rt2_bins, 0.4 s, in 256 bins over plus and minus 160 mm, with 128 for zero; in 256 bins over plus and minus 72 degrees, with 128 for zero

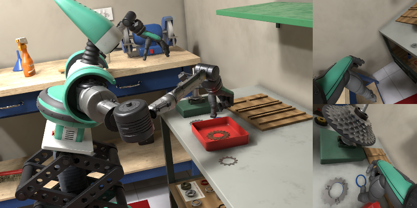R 547 -241 839, 0 1 -100, 71 71 1, 25, tips 16 19 106, 17 75 107, 6 43 74, -10 40 66, -22 39 60. L 453 298 985, 0 -1 -100, -100 0 0, 96, tips 15 12 123, 21 -106 124, 4 -106 125, -13 -107 122, -28 -104 102. Base. Camera 109 -1364 1315, 18 93 -32, 97 -22 -12

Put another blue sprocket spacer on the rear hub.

0 129 128 121 128 128 128 189 128 128 128 128 128 128 128 128 128 128 128 128 128 128 128 128 128 128 128 128 128 0 128 128 128 128 128 128 128 128 128 128 128 128 128 128 128 128 128 128
